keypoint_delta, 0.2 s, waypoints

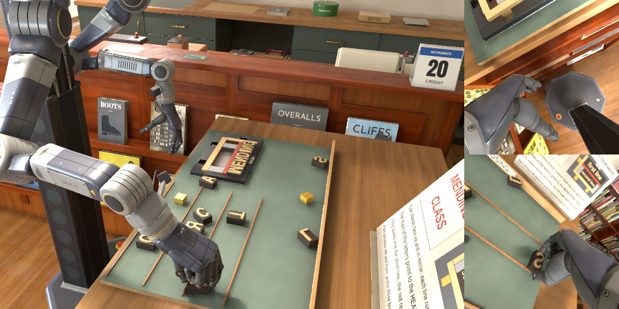R -47 607 549, 3 100 -1, 98 -3 -19, 25, tips 15 19 124, 15 74 125, 6 43 74, -10 40 66, -22 40 59. L -231 655 1186, -56 82 -7, -82 -54 19, 96, tips 15 12 123, 21 -106 124, 4 -106 125, -13 -107 122, -28 -104 102. Base. Camera 645, 1 51 86, 100 -3 0

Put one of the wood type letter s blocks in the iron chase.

R500501500515500497483500503t500508499i501491499m500500497r500500498l501500498 L500500500 B500500500
